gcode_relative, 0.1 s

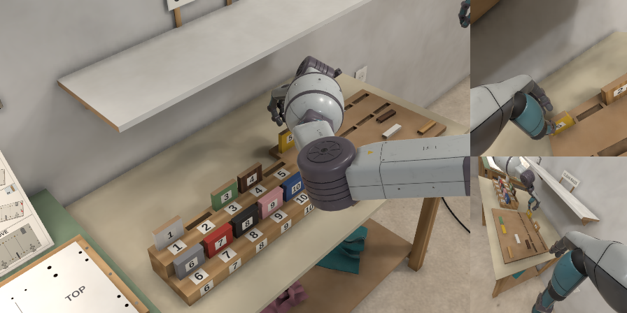R 508 -531 1081, 0 0 -100, 83 55 0, 119, tips 21 -14 152, 30 130 154, 6 130 155. L 863 29 879, 0 0 -100, -99 12 0, 24, tips 21 -35 153, 30 -80 155, 5 -80 155. Base. Camera 98 1066 1824, 53 -55 -64, -75 -66 -7

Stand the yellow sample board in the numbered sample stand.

T2 G91 G1 X0.3 Y0.0 Z-6.8 A0.0 B0.0 C0.0 S23.2
T2 M100 (index) 0.0 1.0 0.0
T2 M100 (middle) 0.5 1.5 0.0
